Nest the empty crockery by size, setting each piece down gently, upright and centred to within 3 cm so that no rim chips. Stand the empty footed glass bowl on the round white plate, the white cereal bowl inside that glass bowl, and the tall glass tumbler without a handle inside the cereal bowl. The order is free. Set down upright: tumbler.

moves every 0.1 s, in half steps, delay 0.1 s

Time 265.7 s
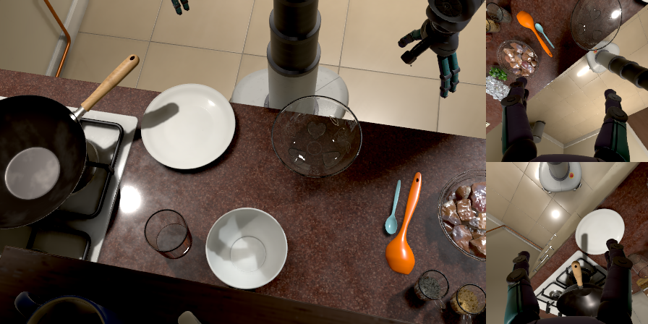C568 R456694412500600500556500417083t500450596i508549597m492549597e463638466 L558674357500600500444500583083t500550596i508451597m492451597e517633395

hold
L499514502501494504500t500496500i500504500m500504500
L493540504505486511500t500493500i500507500m500507500
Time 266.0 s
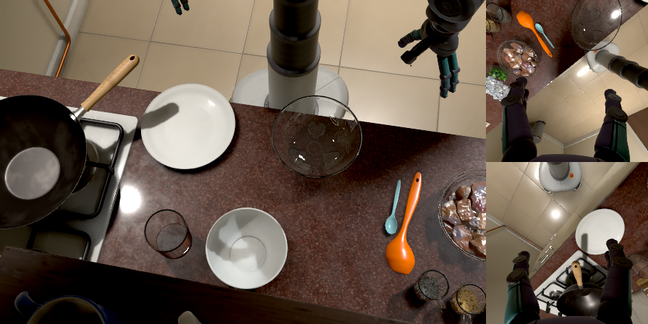C568 R456694412500600500556500417083t500450596i508549597m492549597e463638466 L558675357500600500444500583083t500550596i508451597m492451597e517633395

L490564507510476520500t500490500i500510500m500510500
L488582508515464529500t500489500i500511500m500511500
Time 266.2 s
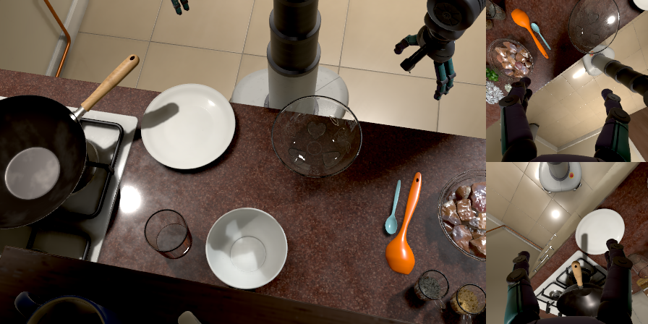C568 R456694412500600500556500417083t500450596i508549597m492549597e463638466 L557680358494600503439494579078t500545596i508456597m492456597e518634394

L488588510517454537500t500491500i500511500m500511500e529522456
L488588510517452539500t500493500i500511500m500511500
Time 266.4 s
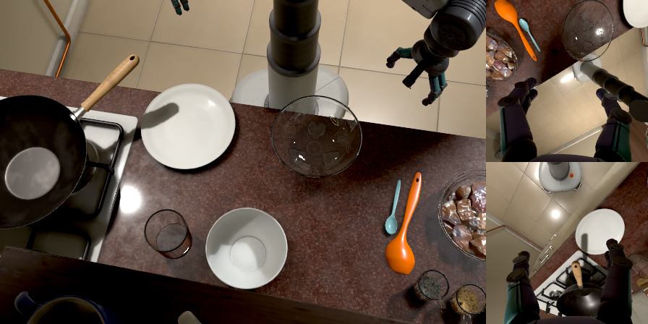C568 R456694412500600500556500417083t500450596i508549597m492549597e463638466 L555690358482598507429482568065t500539596i508462597m492462597e520635390

L488584510517450539500t500494500i500511500m500511500
L488580510518450541500t500495500i500511500m500511500
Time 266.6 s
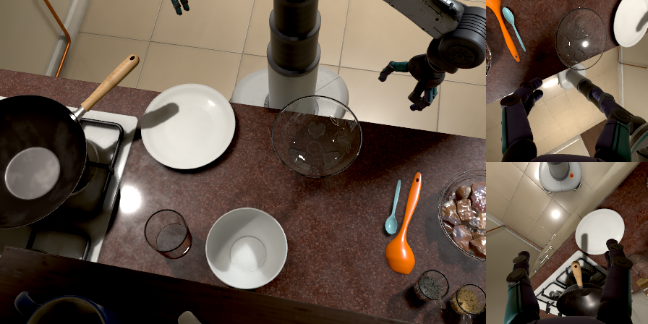C568 R456694412500600500556500417083t500450596i508549597m492549597e463639466 L554699359466594508421467552055t500535596i508469597m492469597e524638385

L488580510518450541500t500494500i500512500m500512500
L488584510519452538500t500493500i500507500m500507500e565542458
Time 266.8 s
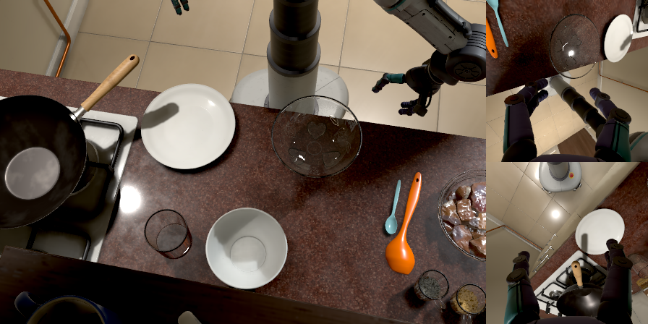C568 R456694412500600500556500417083t500450596i508549597m492549597e463639466 L552708360450587506420451534046t500532596i508475597m492475597e530640381

L488586510517454537500t500492500i500505500m500505500e566550462
L487586512516458533500t500492500i500504500m500504500e568554468
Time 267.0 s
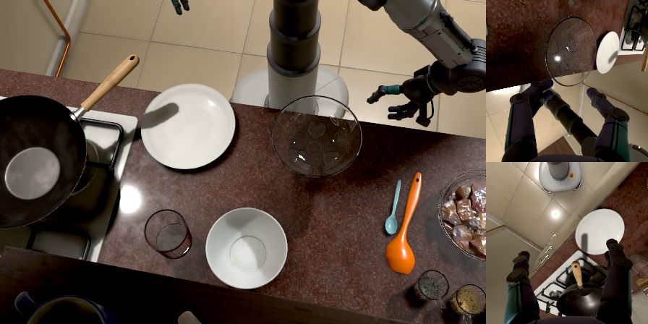C568 R456694412500600500556500417083t500450596i508549597m492549597e463638466 L550717361438578502423438516037t500528596i508480597m492480597e537645376

L488574510512466526500t500495500
L490556507507478517500t500495500
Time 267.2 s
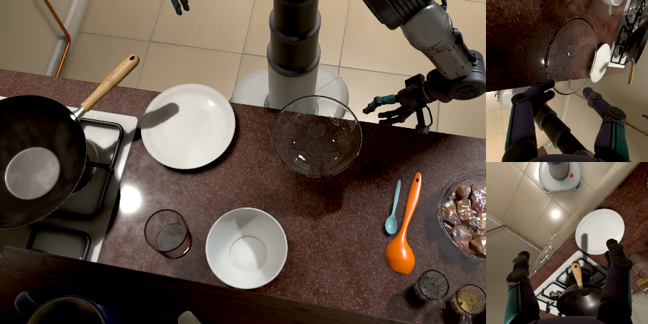C568 R456694412500600500556500417083t500450596i508549597m492549597e463639466 L549726363429570496430429501030t500523597i508482597m492482597e544651373

L493534504505488509500t500496499i500504499m500504499
L499514502t500488496i500509497m500509497
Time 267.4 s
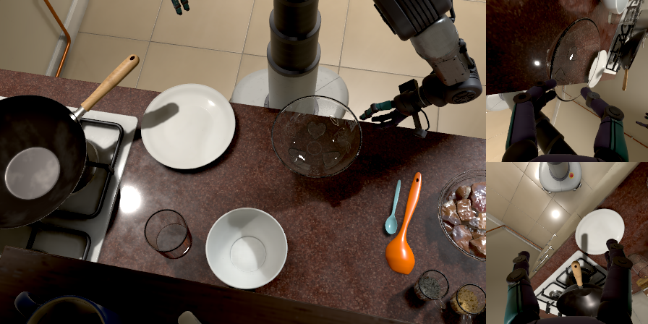C568 R456694412500600500556500417083t500450596i508549597m492549597e463638466 L548731363426566493434425494027t500521597i508483597m492483597e550655371

Lt500498500i500501500m500501500
Lt500500501i500498501m500498501
